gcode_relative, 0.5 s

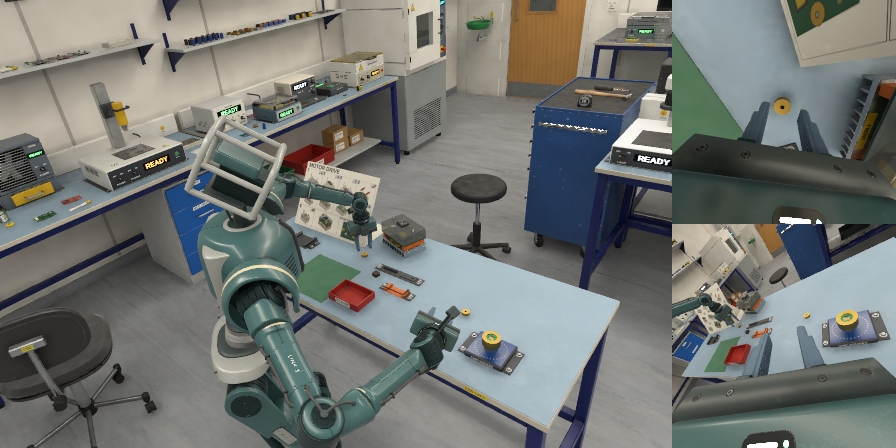R 495 -197 1013, 48 82 -31, 76 -56 -32, 36. L 431 491 826, 0 0 -100, 100 6 0, 40. Base. Camera 144 -1122 1883, 10 86 -50, 98 -18 -12

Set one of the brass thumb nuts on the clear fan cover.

T2 G91 G1 X-0.7 Y-3.9 Z-28.3
